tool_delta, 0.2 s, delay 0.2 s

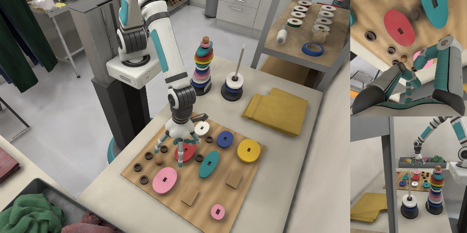R 12 697 459, -3 100 -4, -55 -5 -84, 125, tips 0 28 100, 26 -8 108, 54 74 146, -54 74 146, -26 -8 108. Base. Camera 842, 0 76 65, 100 0 0

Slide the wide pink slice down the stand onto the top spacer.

R506542560499500500501t500500499i499500501m500499500r500499500l501501500 B500500500
